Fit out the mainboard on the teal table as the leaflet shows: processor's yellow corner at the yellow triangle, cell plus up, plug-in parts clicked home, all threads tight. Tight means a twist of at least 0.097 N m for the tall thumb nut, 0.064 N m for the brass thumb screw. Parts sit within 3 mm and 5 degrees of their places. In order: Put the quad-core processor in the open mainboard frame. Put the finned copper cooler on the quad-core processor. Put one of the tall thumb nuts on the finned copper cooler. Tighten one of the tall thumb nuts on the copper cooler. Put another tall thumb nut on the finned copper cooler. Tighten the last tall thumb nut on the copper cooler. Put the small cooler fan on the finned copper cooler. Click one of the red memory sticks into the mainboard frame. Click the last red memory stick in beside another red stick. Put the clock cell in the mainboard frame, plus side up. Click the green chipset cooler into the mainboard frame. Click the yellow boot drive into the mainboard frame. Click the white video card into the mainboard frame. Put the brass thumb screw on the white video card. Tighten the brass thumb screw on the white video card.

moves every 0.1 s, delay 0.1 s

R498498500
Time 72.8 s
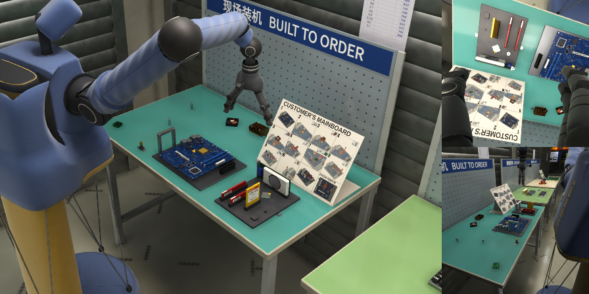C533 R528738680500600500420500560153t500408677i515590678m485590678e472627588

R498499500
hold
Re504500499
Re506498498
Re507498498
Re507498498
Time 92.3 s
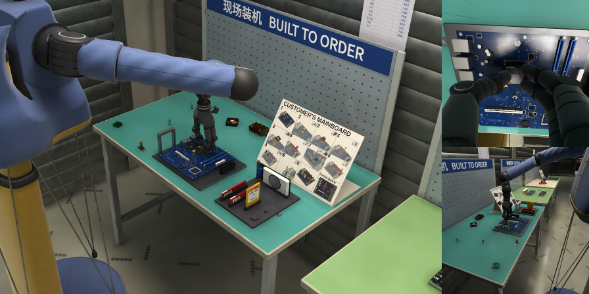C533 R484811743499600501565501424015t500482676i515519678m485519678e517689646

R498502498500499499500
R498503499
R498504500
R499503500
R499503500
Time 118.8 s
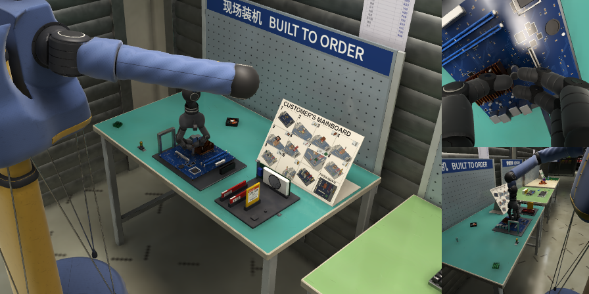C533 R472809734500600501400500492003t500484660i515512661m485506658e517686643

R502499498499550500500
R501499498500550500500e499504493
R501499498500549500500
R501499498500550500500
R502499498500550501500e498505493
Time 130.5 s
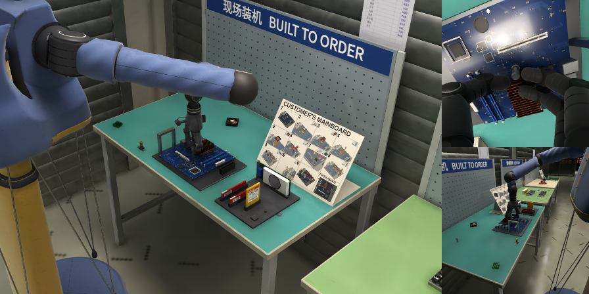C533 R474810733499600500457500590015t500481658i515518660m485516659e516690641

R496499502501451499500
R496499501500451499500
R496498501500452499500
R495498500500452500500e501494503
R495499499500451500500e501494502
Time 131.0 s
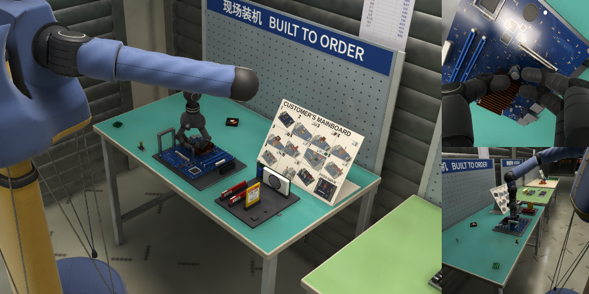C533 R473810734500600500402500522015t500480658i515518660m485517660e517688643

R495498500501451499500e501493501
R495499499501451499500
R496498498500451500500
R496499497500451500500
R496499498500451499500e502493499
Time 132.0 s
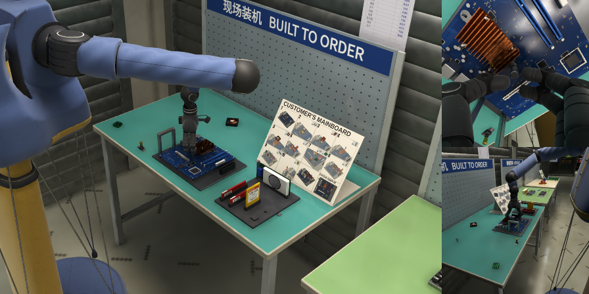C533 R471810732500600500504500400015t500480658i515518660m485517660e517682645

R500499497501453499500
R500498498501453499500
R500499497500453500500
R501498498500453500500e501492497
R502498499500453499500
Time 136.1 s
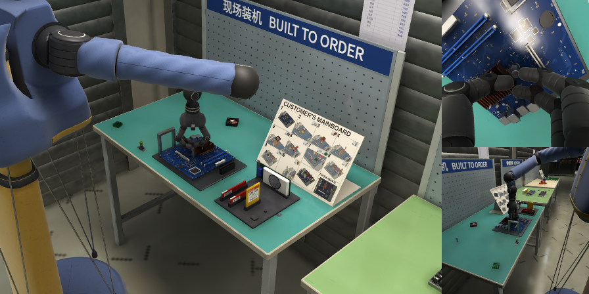C533 R473810735499600500400499508002t500486659i515514661m485506658e517687644

R501499495499550500500
R500499495499550501500
R500499495499549501500e499504491
R499499494499550500500e499503492
R498499495499550500500e499504492
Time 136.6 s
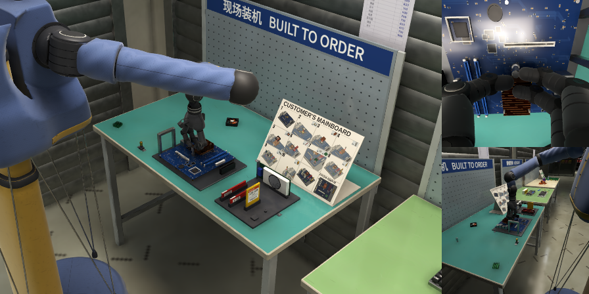C533 R475810733499600500447499585002t500486659i515514661m485506658e516689640

R498499495500549500500e498505491
R497499495500548500500e498506491
R497499496500548500500e498506493
R497499496499548501500e499505492
R497499497499543501500e499504494
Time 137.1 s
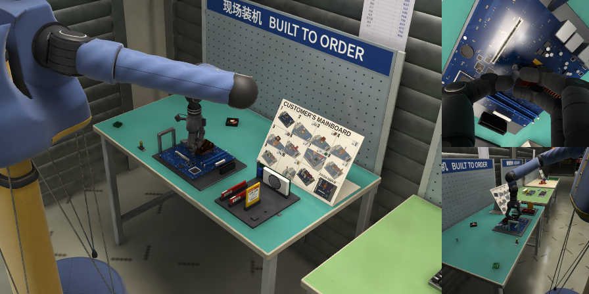C533 R475810731500600501534499594002t500487659i515515661m485506658e515691637

R497499498500536500500
R498499499500523500500
R498499499500509500500
R499499500
hold
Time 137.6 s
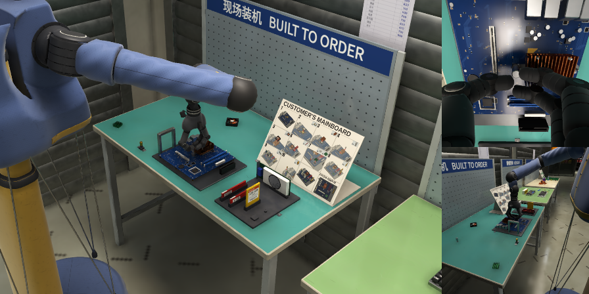C533 R474810730500600501578500563002t500486659i515514661m485506658e515693636

Ri500493497m500499500
R499499500500496500500t500503499i500497499
R499499501500490500500t500499500i500501500m500501500
R500499501500479499500t500498500i500502500m500503500
R500499502500468499500t500496500i500504500m500504500e501496502
R500499502500460500500t500495500i500505500m500509501
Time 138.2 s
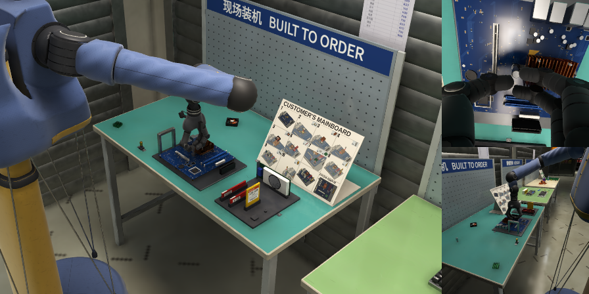C533 R475810731500600501566500575003t500486659i515515661m485507658e515693636

R499498503500455500500i500502500m500508502
R499498503500452499500m500507502e501496505
R498498504500450499500
R498499504501451499500e501494505
R497499503500451500500i500499499
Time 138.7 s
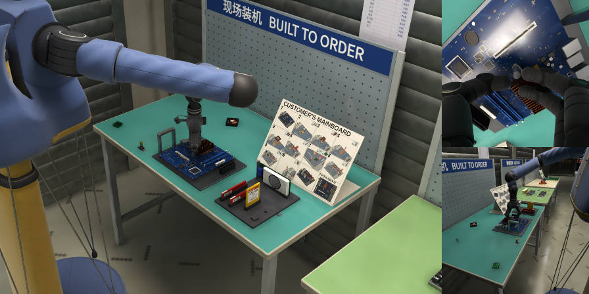C533 R475810732500600500489500599014t500481659i515518661m485516660e516690639

R497498503500451500500m500501500
R496499502500451500500
R496499501501452499500e501494503
R496498501501451499500
R495498501500451499500
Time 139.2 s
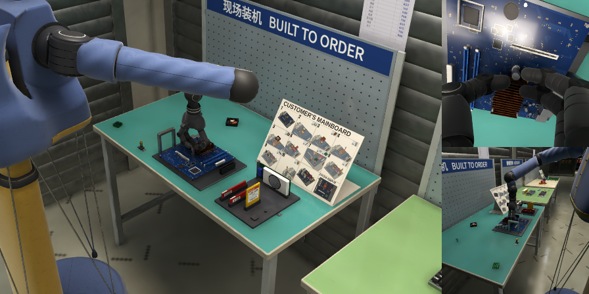C533 R474810734499600500415500552015t500481659i515518660m485518660e516688642

R495499500500451500500
R495499500500452500500e501495502
R495498499500452499500e502492502
R495498498501451499500e500495501
R496498498500451500500e501495499
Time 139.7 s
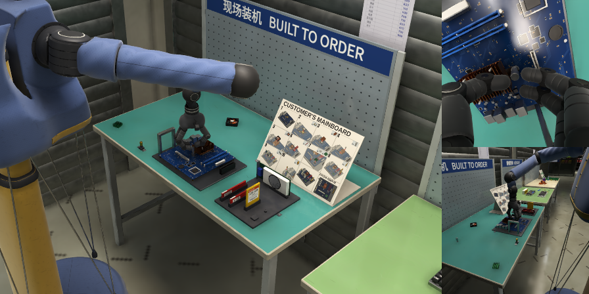C533 R472810734500600499406500465015t500481659i515518660m485518660e517685645

R497499497500451500500e501494499
R497499498501452500500
R498499497501452499500
R498498496500451499500
R498498497500451499500e501494498
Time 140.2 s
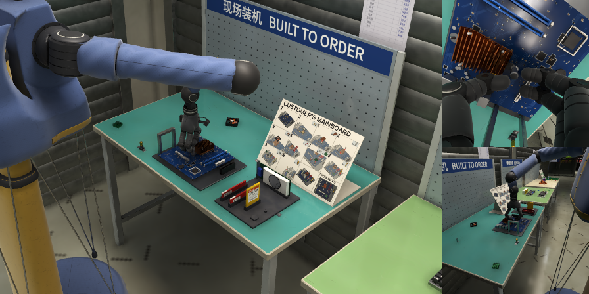C533 R471810732500600500470500405015t500481659i515518660m485518660e517682645

R499498497500452500500
R499499497500453500500
R500499497501453500500e500493496
R501498498501453499500
R501498498500453499500
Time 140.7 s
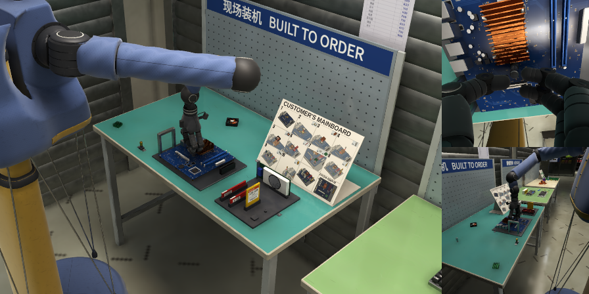C533 R471810731500600500555500417015t500481659i515518660m485518660e518679645

R501499498500453500500
R502499499500454500500
R502498499501459500500e500493497
R501498500500465500500
R500498500500479499500
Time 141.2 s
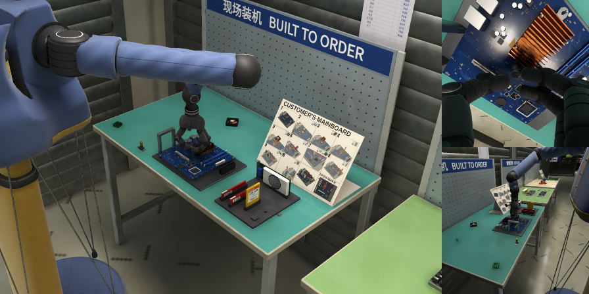C533 R473810730500600500599500487015t500481659i515518660m485518660e518676644

R499499500
R499499500500499500500
hold
hold
R498499500500502500500t500503500i500498500m500498500
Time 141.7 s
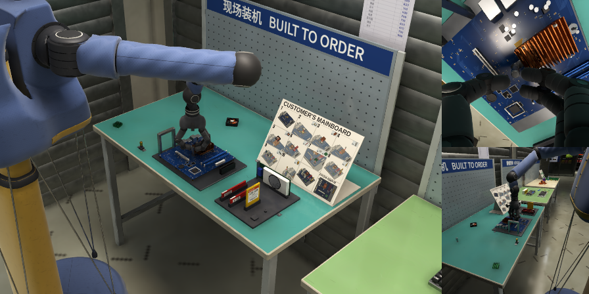C533 R473810730500600500600500506015t500481659i515518660m485518660e518675645

R498499500500504500500t500505500i500495500m500495500
Rt500505500
Rt500504500i500495500m500495500
Rt500499500i500495500m500495500
Ri500500499m500495500
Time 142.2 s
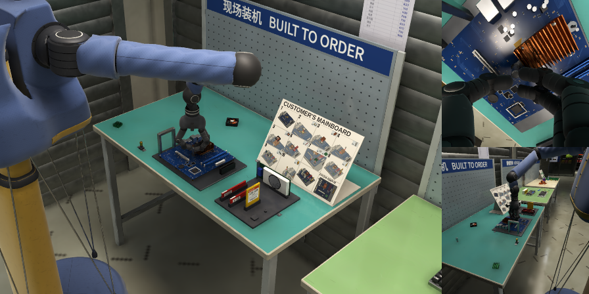C533 R473810730500600500600500502006t500485659i515514660m485513660e518675645

R499499500500501500500i500500499m500495500
R498499500500504500500t500503498i500498498m500500499
R497499500500515500500t500505497i500496498m500499498
R496499500500528500500t500507497i500494498m500498498
R496499501500538500500e500504497
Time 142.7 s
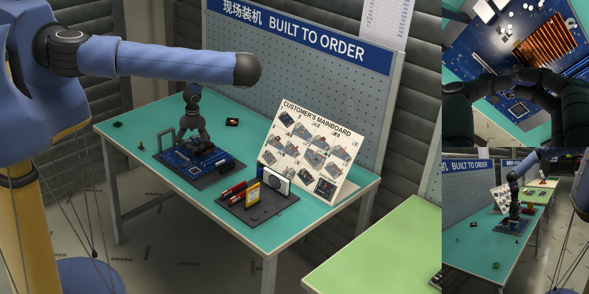C533 R473810730500600500600500492004t500485658i515513660m485508659e518676644

R496499501500544500500
R496499502499547500500
R497499502499548500500i500493497
R498499502500549500500e499506498
R498499502500548500500
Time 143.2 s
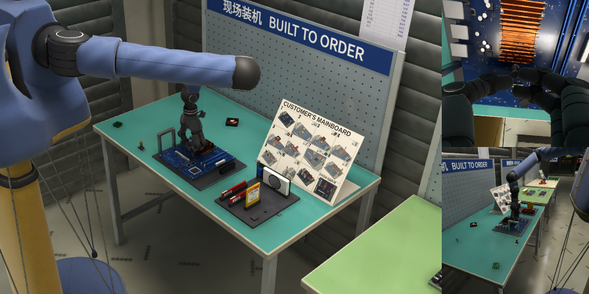C533 R471810731500600500563500423002t500485659i515513660m485506658e518679645

R499499503499548501500
R500499503499548501500e499506500
R500499502500548500500
R501500502500548500500
R502499501499549500500e499506498
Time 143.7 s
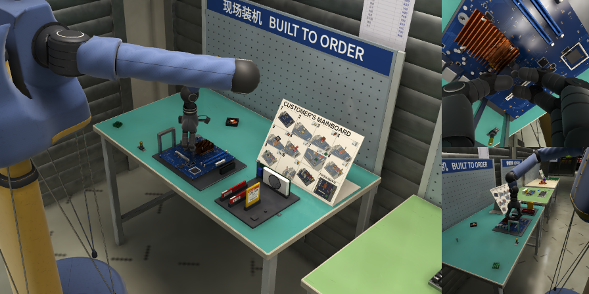C533 R470810733500600500479500402002t500485659i515513661m485506658e517682645

R502499501499549500500
R503500501499550500500e500504496
R503500500500550500500
R503499499500550500500
R503499498499550500500e500504493
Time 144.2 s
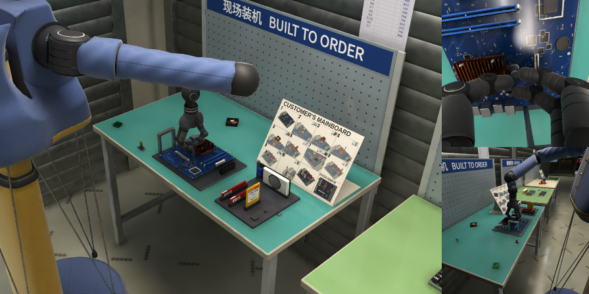C533 R472810734500600500410500456002t500485659i515513661m485506658e517685645

R503500497499551501500
R502500497499551501500
R502499496499550500500e499505492
R501499496500549500500e498505493
R501499496500550500500e499504490
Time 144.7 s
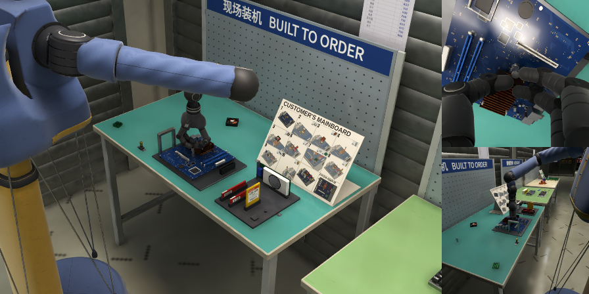C533 R474810734499600500411500546002t500486659i515514661m485506658e516688643

R500499495499549500500e499506491
R500499495499550500500e499505492
R499499495499549501500e499504491
R499499496500549500500e499504490
R498499496500548500500e498506492
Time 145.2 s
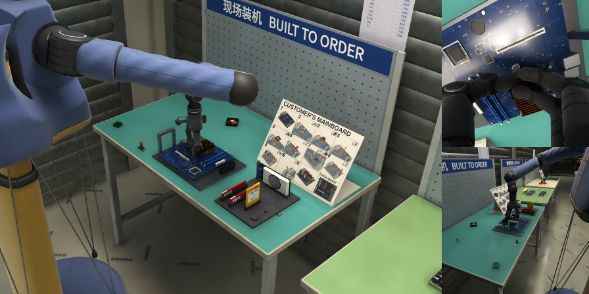C533 R475810733499600500483500599002t500486659i515514661m485506658e516690639

R498499496500548500500e498505493
R498499496499547501500t500506497i500490496m500499500e499504492
R497499497499542501500e499504494
R497499498500536500500
R498499498500521499500
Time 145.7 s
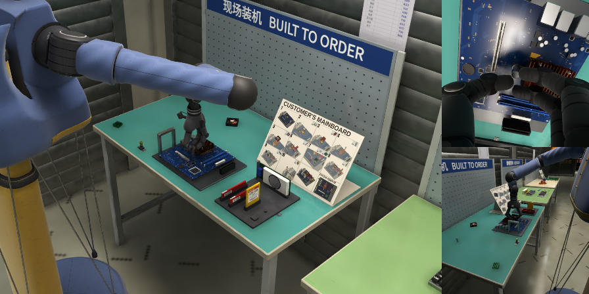C533 R475810731499600500564500577002t500486659i515514661m485505658e515692637

R499500499500508500500
hold
hold
R499499500500500500500
hold
hold
